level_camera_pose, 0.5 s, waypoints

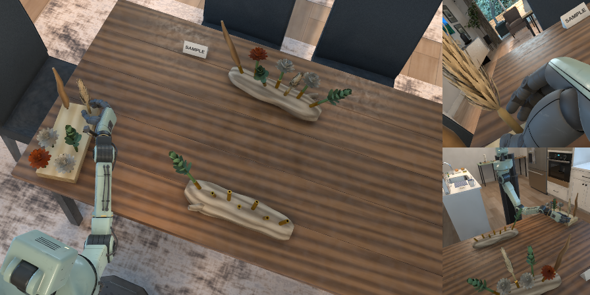R -385 1672 1016, -72 37 59, 64 0 77, 30, tips 19 31 149, 31 80 150, 8 81 150, -13 48 79. Camera 1746, 8 89 46, 100 -9 0
R404918504428537559564500577030t500500500i500500500m500500500r500500500

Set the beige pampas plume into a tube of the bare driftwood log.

R404918504428537559564500577013t500508500i500490500m500490500
